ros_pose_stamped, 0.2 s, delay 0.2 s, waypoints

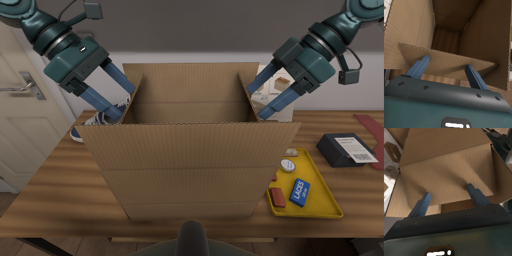R 433 -143 341, 1 58 -81, -100 1 -1, 88. L 429 147 343, 0 -58 -81, -100 1 -1, 88. Base. Head 0 42. Camera 113 0 546, 74 0 -67, 0 -100 0
right_pose: {position: {x: 0.4334, y: -0.1427, z: 0.3413}, orientation: {x: -0.671, y: 0.676, z: 0.213, w: 0.219}}
right_gripper: {position: 0.0881}
left_pose: {position: {x: 0.4293, y: 0.1470, z: 0.3434}, orientation: {x: 0.668, y: -0.679, z: 0.216, w: 0.214}}
left_gripper: {position: 0.0883}
base: {forward: 0.0000, left: 0.0000, turn_left: 0.000}
head: {pan: 0.000, tilt: 0.734}

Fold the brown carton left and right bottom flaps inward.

right_pose: {position: {x: 0.4298, y: -0.1234, z: 0.3288}, orientation: {x: -0.672, y: 0.676, z: 0.214, w: 0.214}}
left_pose: {position: {x: 0.4291, y: 0.1227, z: 0.3308}, orientation: {x: 0.671, y: -0.677, z: 0.216, w: 0.212}}
left_gripper: {position: 0.0882}
base: {forward: 0.0000, left: -0.0002, turn_left: 0.000}
head: {pan: 0.012, tilt: 0.732}
